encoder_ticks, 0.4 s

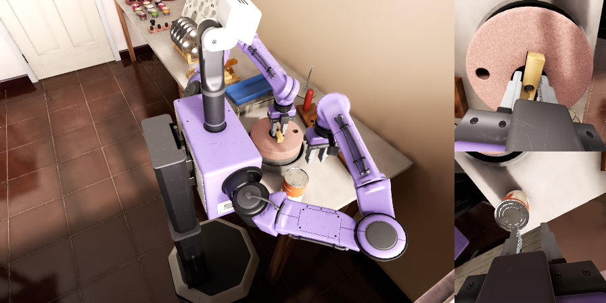R joints 110 51 101 127 -17 -129 49, 340 -139 214, 0 0 -100, 98 -21 0, 33. L joints 133 39 63 130 -38 -86 2, 345 96 120, 0 -1 -100, -98 20 0, 29. Torso joints 737. Base. Camera -124 -563 886, 23 62 -75, 93 -36 0
3304,2629,3196,3496,1858,580,2603,33,3560,2496,2770,3529,1621,1067,2076,29,737,0,0,2048

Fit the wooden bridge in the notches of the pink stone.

3303,2628,3195,3496,1856,580,2603,33,3577,2448,2810,3495,1686,1043,2099,29,738,0,0,2048
